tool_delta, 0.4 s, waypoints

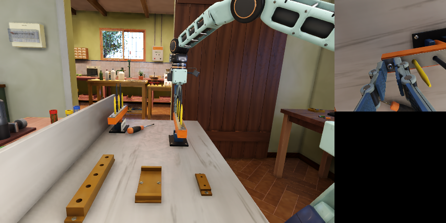R 53 173 840, 0 100 0, 12 0 -99, 16. Base. Camera 293, 1 22 98, 100 -3 0

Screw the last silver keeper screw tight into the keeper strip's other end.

R499500500500499396500 B500500500
